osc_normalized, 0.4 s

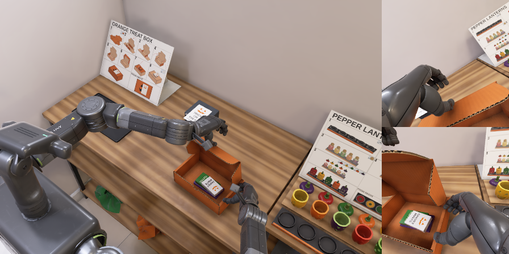R 531 -276 882, 5 68 -73, 99 -11 -4, 60, tips 16 9 125, 21 84 125, 4 84 126, -13 84 122, -27 87 109. L 608 -150 1037, 34 -17 -93, -93 7 -35, 36, tips 16 -23 124, 21 -74 125, 4 -74 125, -12 -74 121, -28 -76 109. Base. Camera -78 -559 1958, 53 42 -74, 61 -79 -1

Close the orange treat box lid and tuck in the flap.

[0.000, 0.000, 0.000, 0.000, 0.000, 0.000, 0.07, -0.007, 0.004, -0.003, 0.000, 0.000, 0.000, 0.000, 0.000, 0.000, 0.000, 0.000, 0.000, 0.000, 0.000, 0.000, -0.297, 0.020, -0.152, 0.014, 0.167, 0.003, 0.15, -0.004, 0.014, 0.004, 0.000, 0.000, 0.000, 0.000, 0.000, 0.000, 0.000, 0.000, 0.000, 0.000, 0.000, 0.000, 0.000, 0.000, 0.000]
